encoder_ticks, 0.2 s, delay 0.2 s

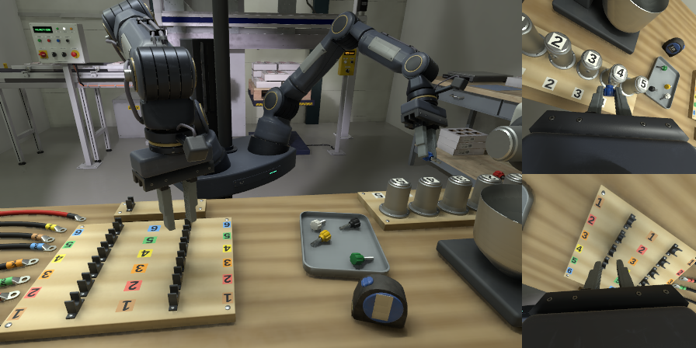R joints 28 29 12 67 -25 79 -14, 505 -449 962, 0 0 -100, 0 -100 0, 27. L joints 0 37 9 75 0 42 -13, 650 118 982, 44 -42 -79, -31 -90 31, 20. Torso joints 445. Camera 914 -628 1231, -69 59 -41, 65 76 1
2365,2380,2184,2812,1759,2945,1887,27,2047,2465,2145,2901,2043,2522,1904,20,445

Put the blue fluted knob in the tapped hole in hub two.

2366,2380,2184,2812,1758,2944,1887,27,2266,2577,2262,2708,2134,2716,1611,0,445
